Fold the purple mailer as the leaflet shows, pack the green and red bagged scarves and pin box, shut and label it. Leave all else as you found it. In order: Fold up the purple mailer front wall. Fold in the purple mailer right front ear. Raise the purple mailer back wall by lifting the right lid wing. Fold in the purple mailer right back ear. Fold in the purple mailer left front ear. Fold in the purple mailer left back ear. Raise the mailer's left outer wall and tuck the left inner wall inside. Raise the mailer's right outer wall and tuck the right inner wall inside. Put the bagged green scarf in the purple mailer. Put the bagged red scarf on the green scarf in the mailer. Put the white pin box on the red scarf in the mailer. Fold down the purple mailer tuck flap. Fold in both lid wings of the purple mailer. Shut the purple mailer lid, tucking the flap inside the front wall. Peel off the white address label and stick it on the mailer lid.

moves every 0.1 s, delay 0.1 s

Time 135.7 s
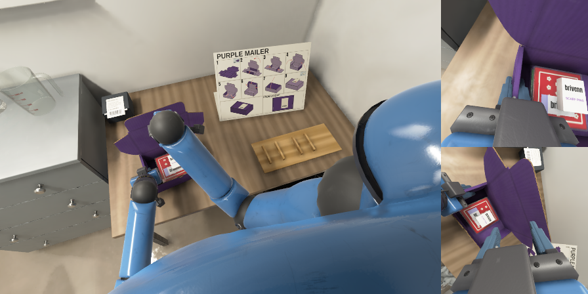C560 R452644354473580554479441578065e518651287 L424701339471574561590500543013e444655224

R475495537
R479512532501498499500
R490524515
R499523503
R501512499
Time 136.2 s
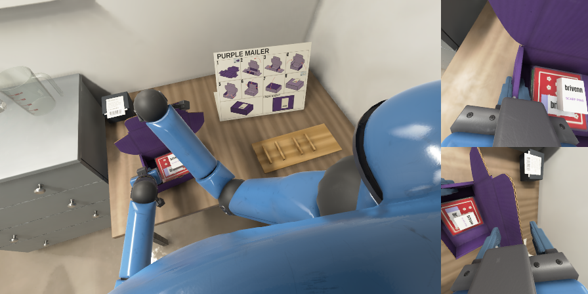C560 R443647367475581553465441573065e508645296 L424701339471574561591500543013e444655223

hold
hold
hold
R500500500500500500460
R501500500500500500460
R501500500500500500460
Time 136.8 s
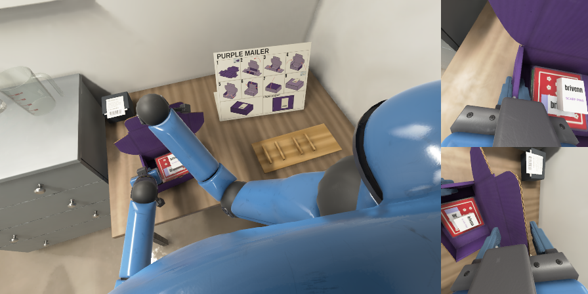C560 R443648367474581553465441573065e510646295 L424701339471574561590500543013e444655223

hold
R500500499500500500460
R500501499500500500460
R500501500500500500470
hold
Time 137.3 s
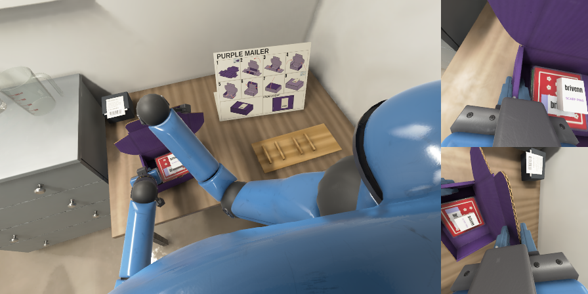C560 R443648367474581553465441573026e510646295 L424701339471574561590500543013e444655224

R499499502
hold
R500498500507500503500
R501500499518500509500
R501502499526501513500
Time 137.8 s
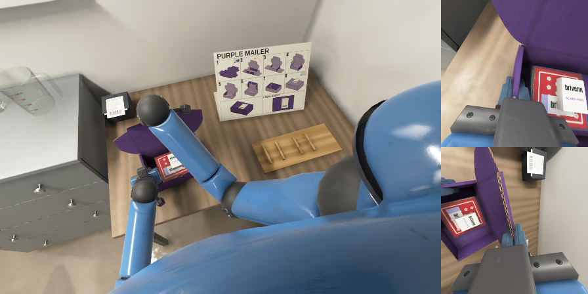C560 R443649367474579555465439571007e511647294 L424701339471574561590500543013e444655223

R502502499528501513500
R502504499528501513500
R501504500528501513500
R500505500526500512500
R500505501523500510500
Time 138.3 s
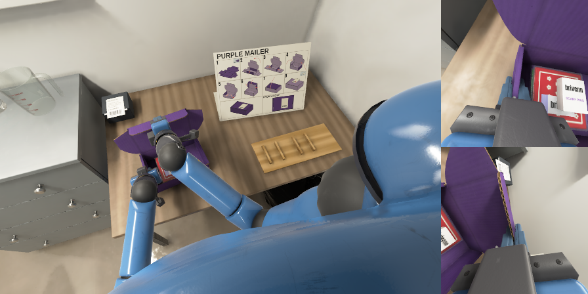C560 R443651367460535585485407532006e532654277 L424701340472574560590500543013e444655224

R500505501520500509500
R500505501518500508500
R500505501516500507500
R500505502515500507500
R499505502512500506500
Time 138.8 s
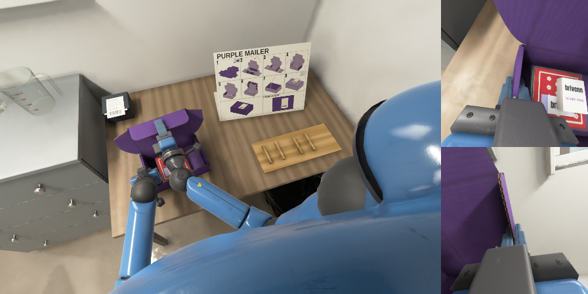C560 R443653366457494590503400494006e537655273 L424701339472574561590500543013e444655224

R500504502506500503500
hold
hold
R500500500500500500500
hold
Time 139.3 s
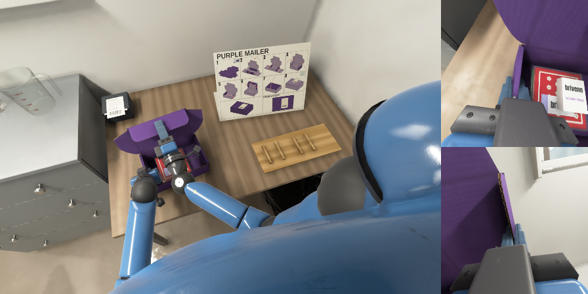C560 R443654366457481588508402482006e536655274 L424701339471574561590500543013e444655224

hold
hold
R500500500
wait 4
R499500501500500500540 L500500500500500500540
R499500501500500500540 L500500500500500500540
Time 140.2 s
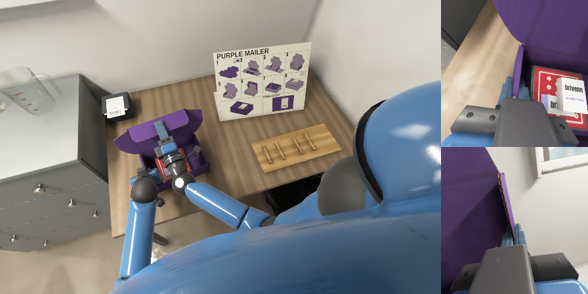C560 R443654366457480588508402482006e536655274 L424701339471574561590500543013e444655224

R500500501500500500540 L500500500500501500540
R500500501500500500540 L500499500500501500540
R500500500500500500540 L500499500500500500532
R500500500500500500533 L500500500
hold
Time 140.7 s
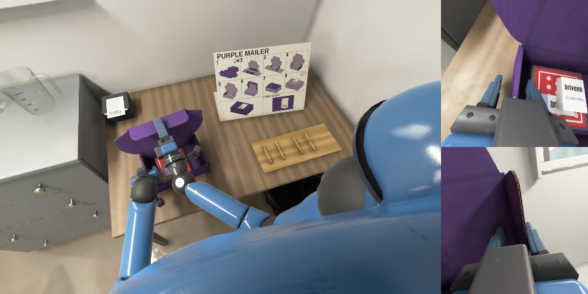C560 R443654366457481588508402483054e537655274 L424701339471574561590500543053e444655224

hold
hold
hold
hold
hold
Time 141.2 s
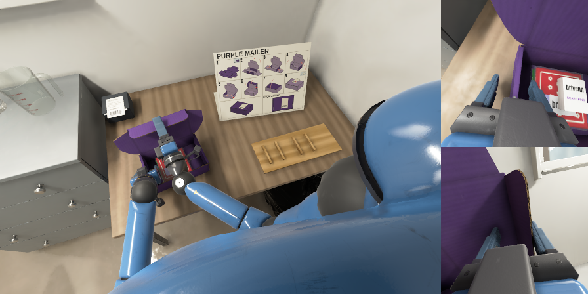C560 R443654366457481588508402483065e537655274 L424701339471574561590500543065e444655224

R502499498497501499500 L501497498
R506497491491502496500 L503491493
R508495486487501494500 L505487489
R509494483486500493500 L505486489
R509493483485500493500 L504485489500502500500
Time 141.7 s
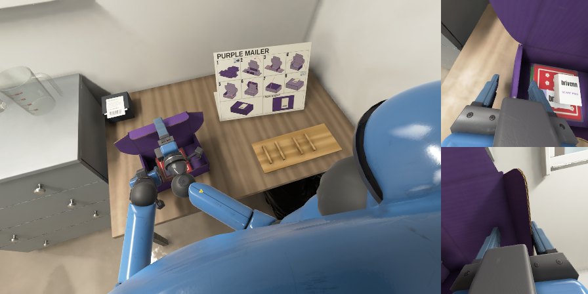C560 R446652361457496590502400497065e541655271 L426697336471574561590500543065e444655221

R512490481482500492500 L501480489500507500500
R514487479478500492500 L498476490501511500500
R522490483475499494500 L495475492501514500500
R536496494471498501500 L491475496500518499500
R547500505469498506500 L488476500500521499500
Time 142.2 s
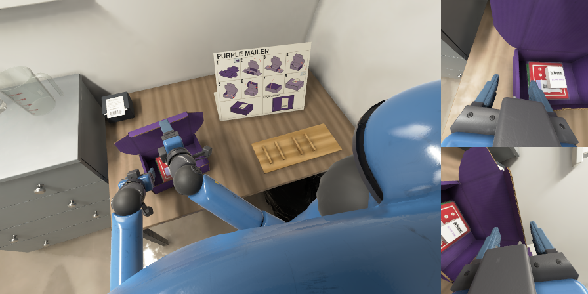C560 R456647352458537583490407536065e545655269 L425685331484574566597499525065e445654214

R550503510471499509500 L486480505501522500500
R547505513472499510500 L485484508501522500500
R541509516471499510500 L483486510501522500500
R533514521470500510500 L482487511501522500500
R521523528469500510500 L482488511501522500500
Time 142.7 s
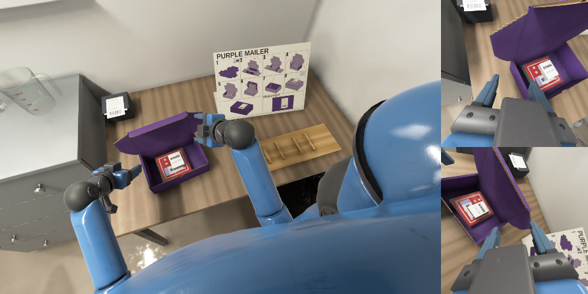C560 R480650359447567552502440580065e543655268 L416675334513573568599498483065e444655224

R511529533468499511500 L482487512500523500500
R506532536468499511500 L481487515500522500500
R503530538471500510500 L480488520501520500500
R494521542479500507500 L482492527501513500500
R483512540487500504500 L488496530500506500500
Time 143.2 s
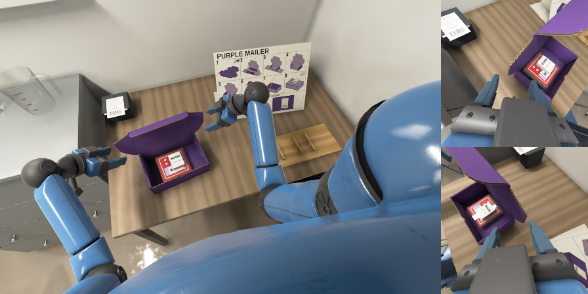C560 R485666378432573510508494600065e537652295 L406668343539571559584499446065e429652245

R477508519 L505501524
R475507497 L519505515500500500500
R474506486 L526506510
R477505486 L524505509
R487504492 L514503506
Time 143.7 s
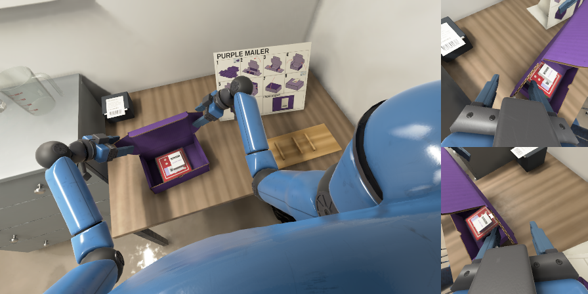C560 R472670383430572504508502600065e533648306 L412670354541571557582498443065e427649254

hold
R499500501
hold
hold
hold
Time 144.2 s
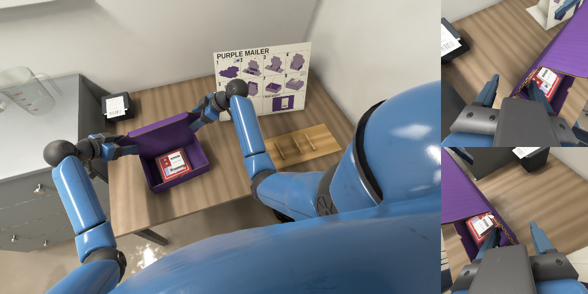C560 R470671381430572504508502600065e532648304 L414671355541571557583498444065e428649253

L500499498
L500499498
hold
hold
R501499497500502500460 L502499498500498500460
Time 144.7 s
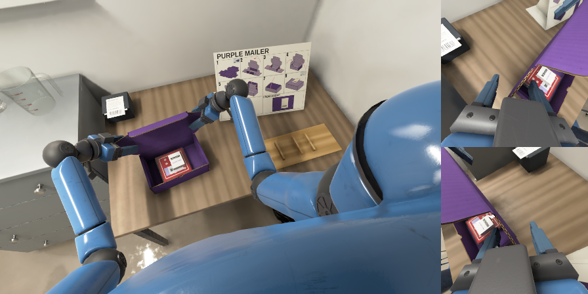C560 R470671382430572504508502600065e532648304 L414670354540571557583498444065e428649253

R502499495500505500460 L503499496500495500460
R502499495500506500460 L503499495500494500460
R501499495500506500500 L502499496501494500500
R501500495500505500500 L502500496500495500460
R501500496500505501460 L502500496500495500460
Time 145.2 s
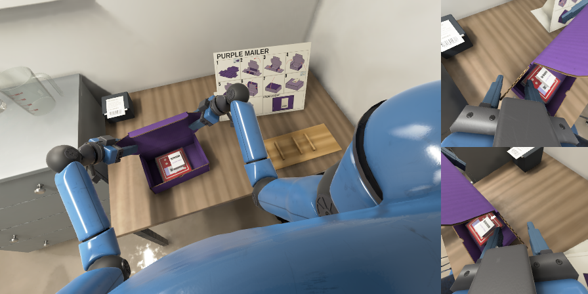C560 R471670379431572511517502599047e533650300 L415670352535571561587499451041e431651250

R501500496501506501460 L503500497500494500466
R502500495501506500500 L502500496500494501500
R502499496500506500500 L501499496501494501500
R501499496500506500500 L502500496501494500500
R503500497500506500500 L500500495500493500500
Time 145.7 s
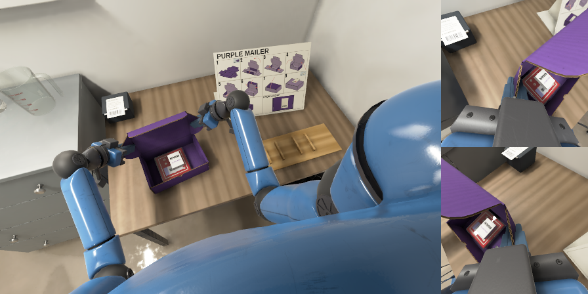C560 R471670377432571518527501596007e534652294 L417670351528571564592500460006e434652245

R503500497500507500500 L501500495500492500500
R502500497501514500500 L502500496501486500500
R502500495502521501500 L503501495503480501500
R502500494503523502500 L504501495505477501500
R501501494504523503500 L504502495505477501500
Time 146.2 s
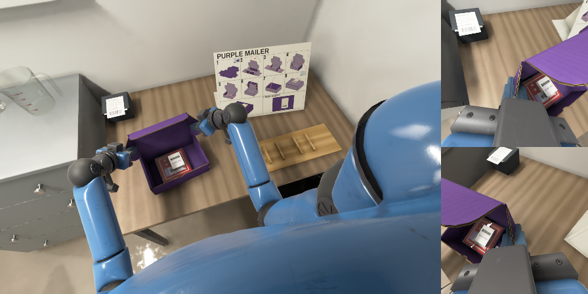C560 R471671374438569537549499587006e536654284 L419670348510570571599502485006e439654237

R501501494504523504500 L504502495506478501500
R501501494505522504500 L505503495507478501500
R501502494506521505500 L505503495509478501500
R501503493506521506500 L505504495510479501500
R501503493507521507500 L505505495511480501500
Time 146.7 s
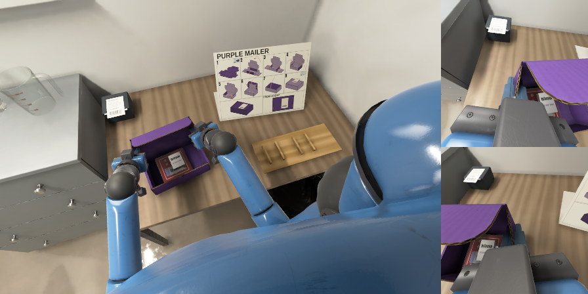C560 R472671370453558566581497559006e543655269 L422671346477559577596503527006e444655225

R501504492508519508500 L505506494513482501500
R502506492511515510500 L505507493515485502500
R503507492513510510500 L505509492516490503500
R504507492514505508500 L504509492516495505500
R504507493514501506500 L503510492514499506500
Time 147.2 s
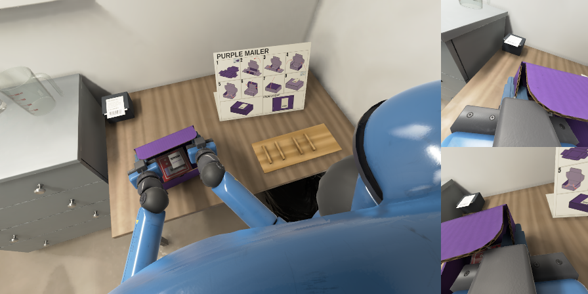C560 R472674366465534587593504535006e551654262 L425673343453535581586496551006e443655217

R504507494513499505500 L503510492513501507500
R503507495512497503500 L502509493510503507500
R503506497510496501500 L501508495507504507500
R503505497510496500500 L500508496506505507500
R502505497508497499500 L500507496505504506500
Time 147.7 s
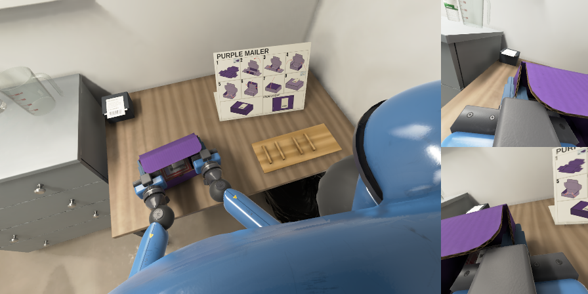C560 R474678363458510590591502542006e556653258 L426677340455510589589499546006e441654211

R501503499504498499500 L500505498
L500504499500501500500
hold
hold
hold
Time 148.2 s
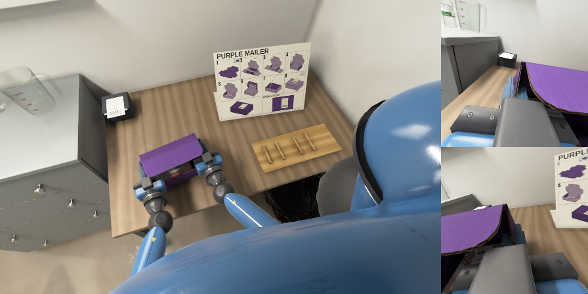C560 R475679362456505590590499544006e556653257 L426678339457505590590501543006e442654210

L500500500500500500500
hold
hold
R500500500
L500500500500500500500
hold
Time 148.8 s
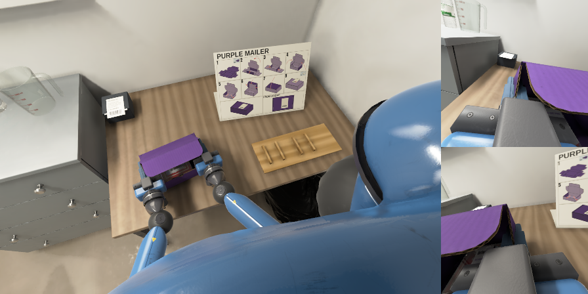C560 R475679362456506590590499544006e556653257 L426678339457505590590501543006e442654209

hold
hold
hold
L500500500500500500536
hold
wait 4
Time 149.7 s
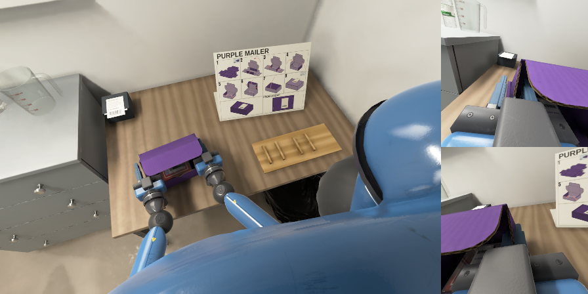C560 R475679362456506590590499544006e556653257 L426678339457505590590501543040e442654209

L501501494497500498500
L504504483491500494500
L508505475486500492500
L509505471483500492500
L511505467480500490500
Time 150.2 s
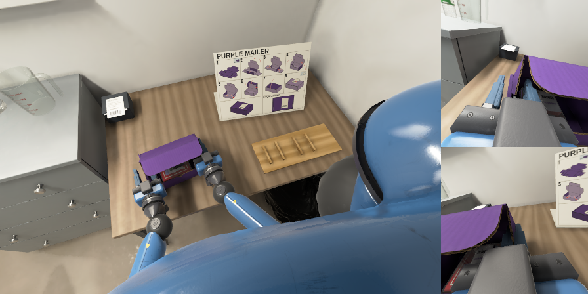C560 R475679362456506589590499544006e556653257 L428679332458519589590500543042e440652203

L513505464477500488500
L502502469478503494500
L484498478484509503500
L473492485488513508500
L479477495488516512500
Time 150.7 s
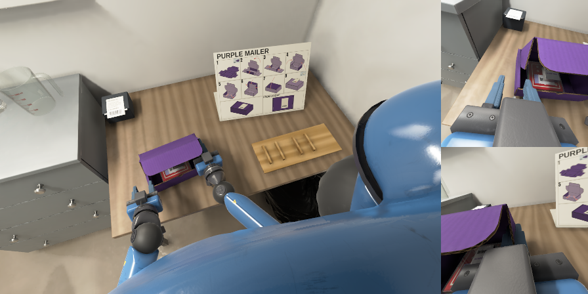C560 R475679362456506589590499544006e556653257 L429680316466554577593506537042e440648191

L491463505486519514500
L497457511484521516500
L498453513482523517500
L505459515481525518500
L516471517481525518500
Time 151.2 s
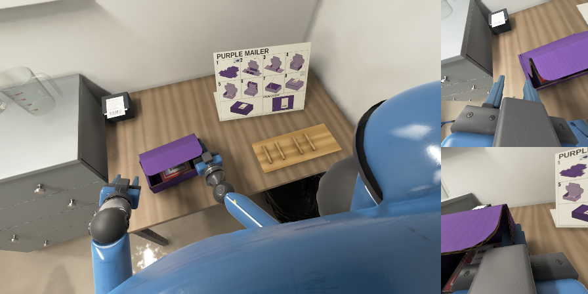C560 R475679362456507589590499544006e556653257 L423661318478567570593535496042e447653204

L526483521482524518500
L533491523482524518500
L536495524481524518500
L538496524481524517500
L541502525485520514500
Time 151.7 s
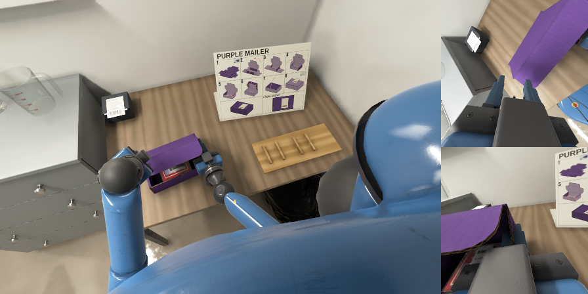C560 R475679362456507590590499544006e556653257 L437652329481583553563552442042e445654237

L546511526490513509500
L536516519495507505500
L515515509
L501514503
L498514501
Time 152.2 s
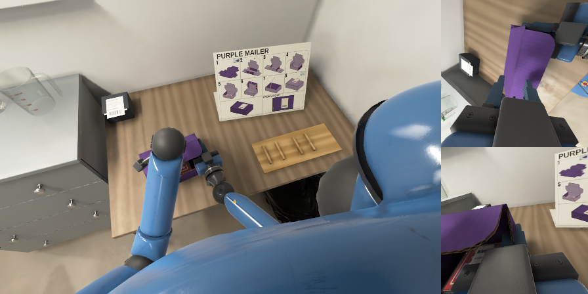C560 R475679362456506590590499544006e556653256 L456657340477587543539548422042e451651251

L498511501
hold
hold
R500498500500500501538
hold
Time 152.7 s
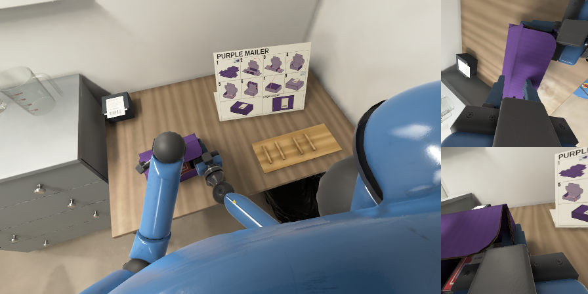C560 R475679362456506590590499544006e556653257 L455661341478587543539548422042e450652250

hold
hold
hold
hold
hold
hold
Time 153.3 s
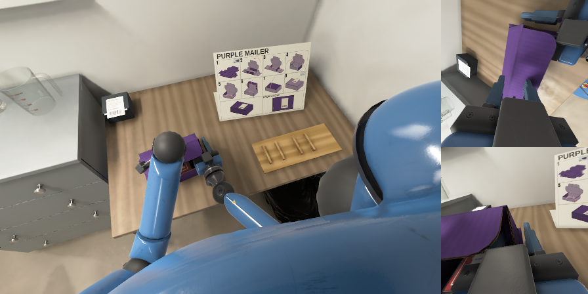C560 R475679362456505590590499544045e556653257 L455661341478587543539549422042e450652250

hold
R504501495496500498500
R509503489492500496500
R512503484489500495500
R513504482488500494500
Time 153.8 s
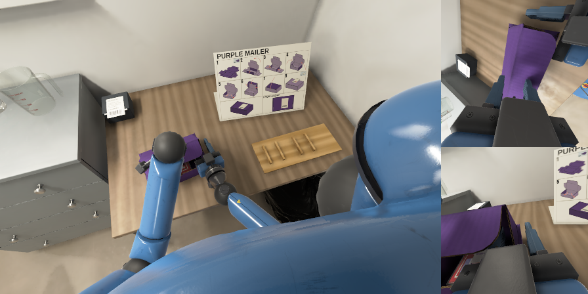C560 R477679359457514589590499544044e559652255 L455661341478588543539548422042e450652250

R513504482488500493500
R514504480485500492500
R515504477482500491500
R516504475481500491500
R525503493480506489500
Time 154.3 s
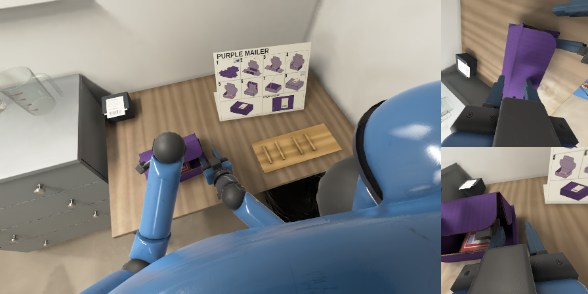C560 R485681348461544581590499544044e567648248 L455661341478587543539548422042e450652249

R535502519477513485500
R523502532482503486500
R500501534490485490500
R487500534495473494500
R483499536496468495500
